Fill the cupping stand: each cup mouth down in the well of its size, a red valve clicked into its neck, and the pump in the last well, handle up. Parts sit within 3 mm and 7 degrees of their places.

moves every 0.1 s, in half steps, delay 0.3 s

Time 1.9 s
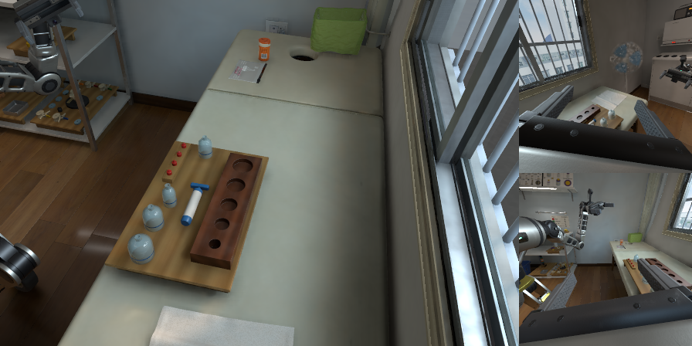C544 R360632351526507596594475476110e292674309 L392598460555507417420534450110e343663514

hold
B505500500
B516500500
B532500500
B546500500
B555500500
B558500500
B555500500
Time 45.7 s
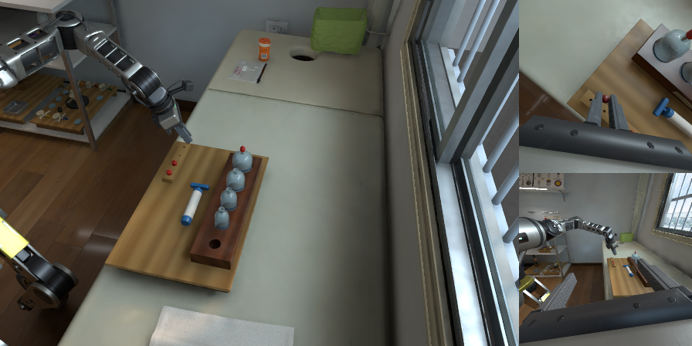C544 R396632335526507596594475476110e327674292 L462681468541591510523500403013e379629507

L566466424501520498500
L568468424501522498500
L565468426500520500500
L559476432500516500500
L551484442501512498500
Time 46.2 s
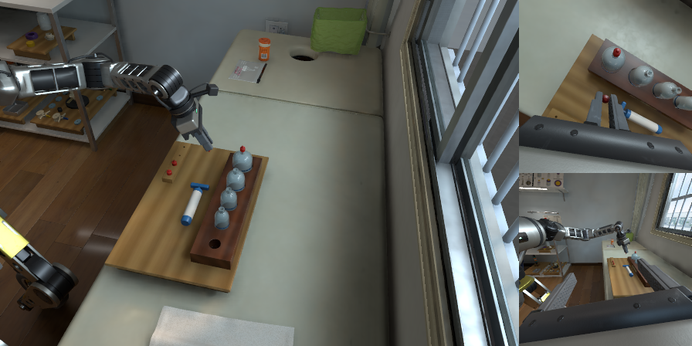C544 R396632335526507596594475476110e327674292 L477672450542591503506500400013e398646488

L536496458
L524504475
L513508488
L504508495
L500506500
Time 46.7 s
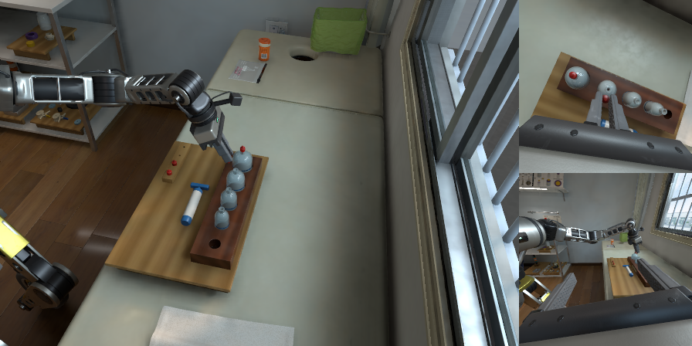C544 R396632335526507596594475476110e327674292 L489669437542591499497500400013e409646473

L499502502500502500500
hold
hold
L511506500
L519512500
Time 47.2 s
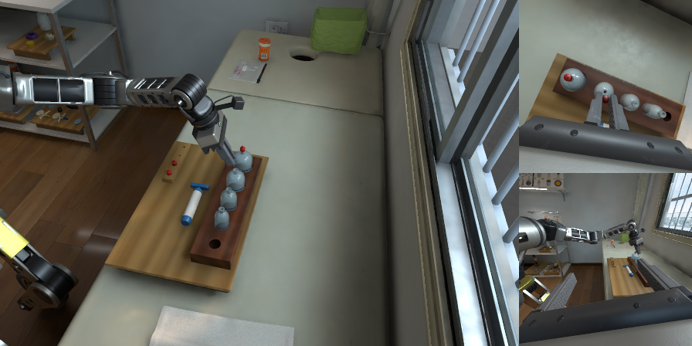C544 R396632335526507596594475476110e327674292 L490670436543590499496500400013e409646472

L516518502
L508518501
L503520499
L500526500
L500534500
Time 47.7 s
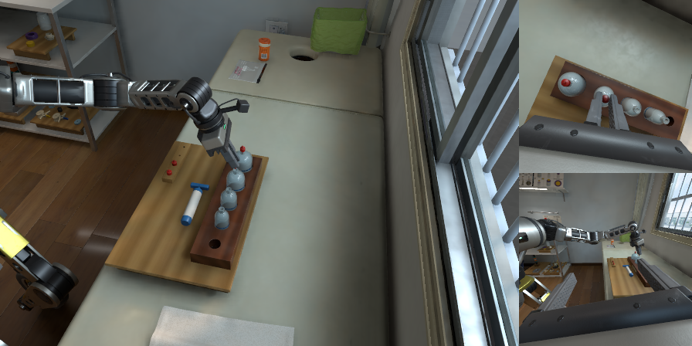C544 R396631335526507596594475476110e327674292 L493673437543590499496500400013e409647471

L500542500
L498544499
hold
hold
hold
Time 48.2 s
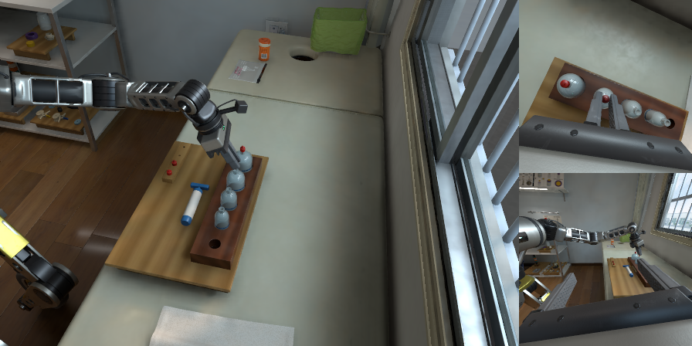C544 R395631335526507596594475476110e327674292 L493674437546589498496500400013e408648472

L496524499
L497500503
L497486503
L495474502
L489474500
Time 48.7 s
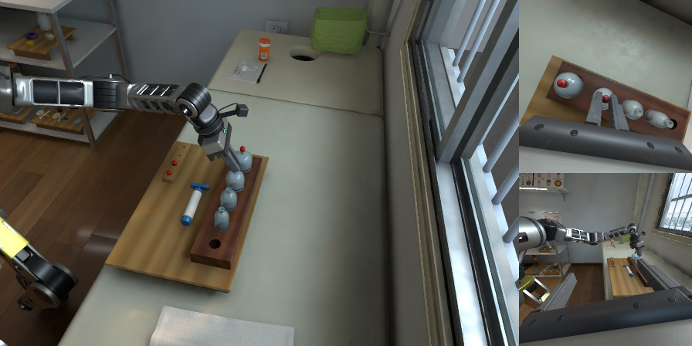C544 R396632335526507596594475476110e327674292 L493675436544590498496500400013e409648471

L483484500
L485490501
L491494501
L496498499
hold
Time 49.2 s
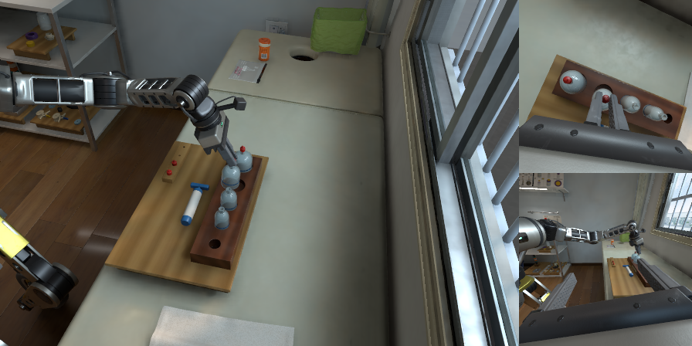C544 R396631335526507596594475476110e327674292 L490670437543590499496501400013e409646472

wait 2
L508508501
L516514502
L515518501
L506520500
L501528503
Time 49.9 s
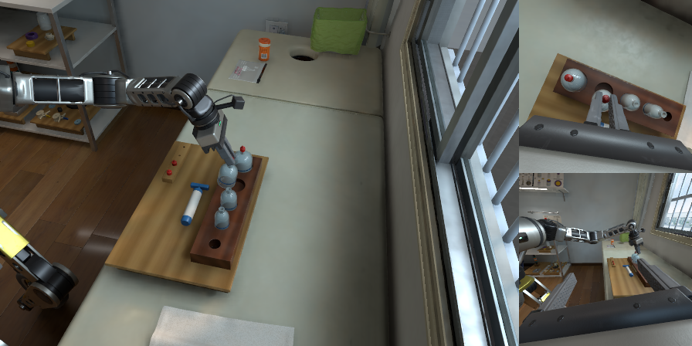C544 R396632335526507596594475476110e327674292 L491671437542591499496500400013e409646472

L499536502
L497544503
L497550503
L494550504
hold
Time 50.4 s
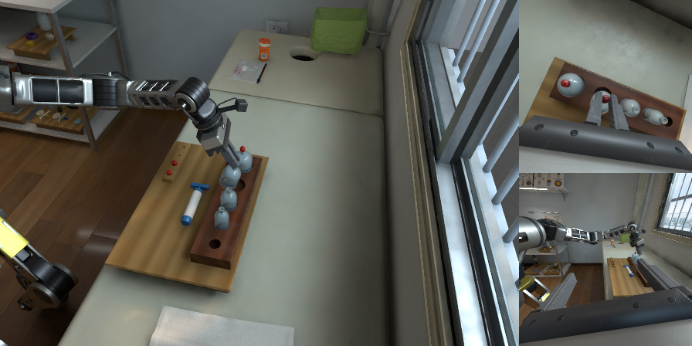C544 R395631335526507596594475476110e327674292 L493672436546589498496499400013e409647472

hold
hold
L494528504
L494520504503498510514
hold
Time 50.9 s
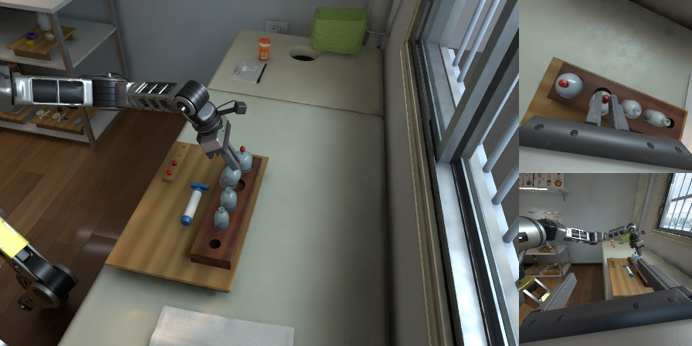C544 R395632335526507596594475476110e327674292 L493674436546589497496499400013e408648472

L499514502501500504500
hold
hold
hold
hold
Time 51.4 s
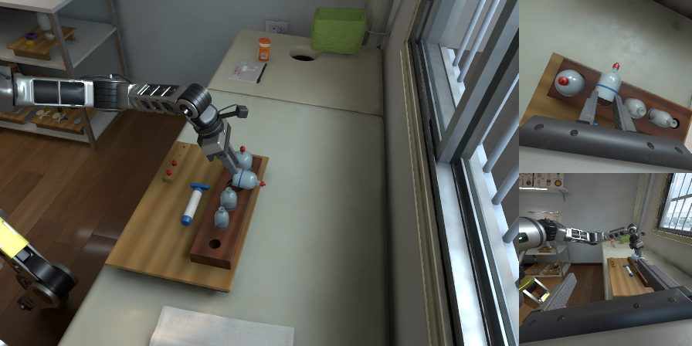C544 R396631335526507596594475476110e327674292 L492676437543590498496500400027e408648472

hold
hold
hold
hold
hold
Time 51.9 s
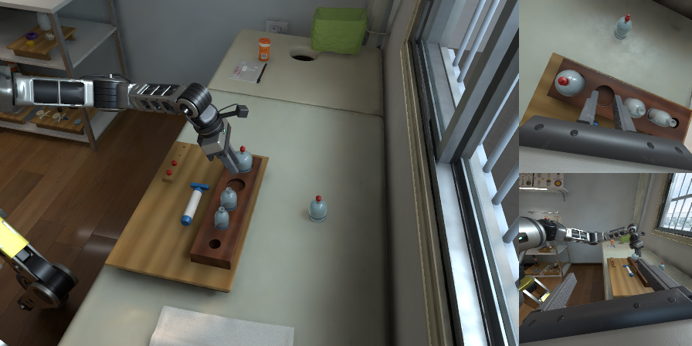C544 R396632335526507596594475476110e327674292 L492676437543591499496500400027e409648472

hold
L500500500
hold
hold
hold
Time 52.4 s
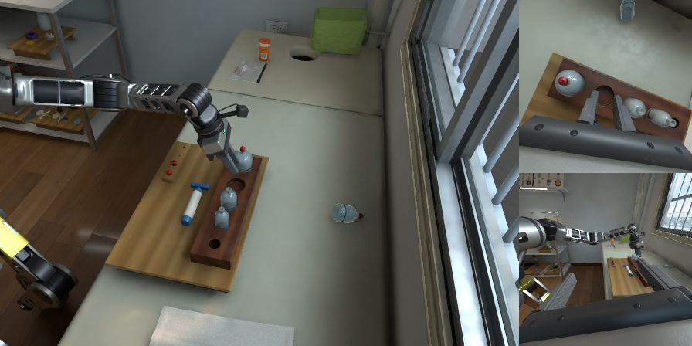C544 R396632335526507596594475476110e327674292 L492676437543590499496500400027e409648472

hold
hold
hold
hold
hold
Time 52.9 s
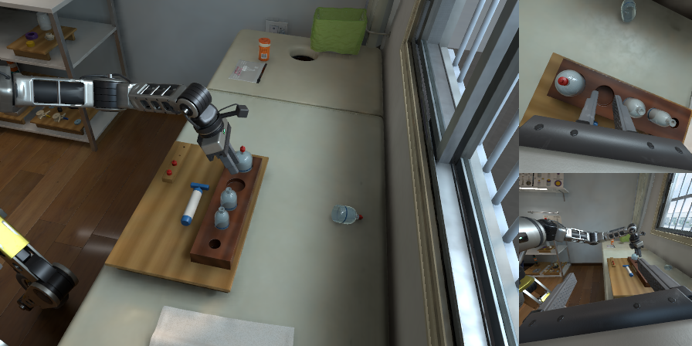C544 R396632335526507596594475476110e327674292 L492676437543590499496500400027e409648472

hold
hold
hold
L503484499
L506466500500500500529
L509446499
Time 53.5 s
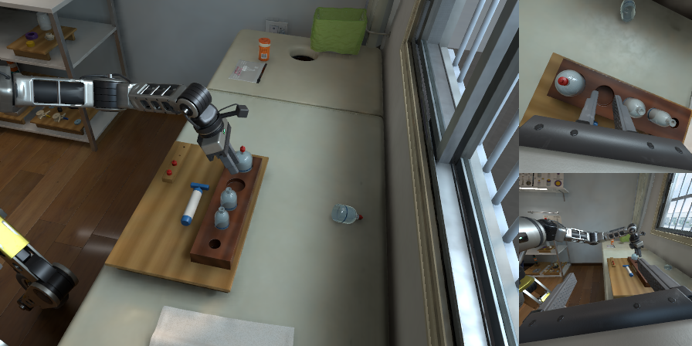C544 R396632335526507596594475476110e327674292 L492676437543590499496500400027e409648472

L509438499500500500535
L509444499
L506460500
L504480501
L500492500
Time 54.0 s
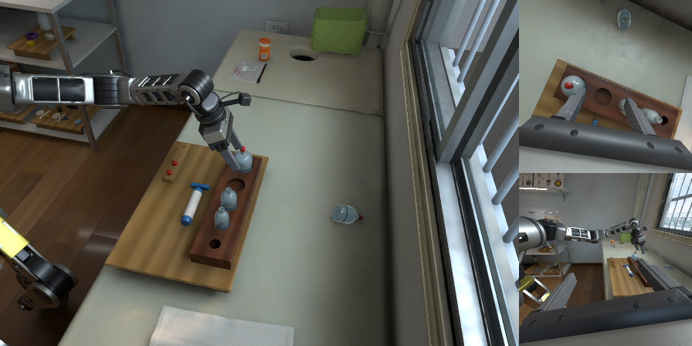C544 R396632335526507596594475476110e327674292 L494664437543590498496500400071e412641468

hold
hold
hold
hold
L497500503 B502500500
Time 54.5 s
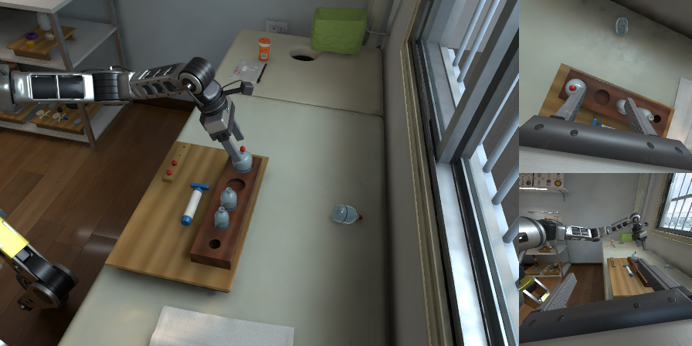C544 R396632335526507596594475476110e327674292 L494661437543590498496500400071e412640467

L492500504 B504500500
L490502505 B505500500
L487502506 B507500500
L485500507 B508500500
L482500508 B510500500
L480500510 B511500500
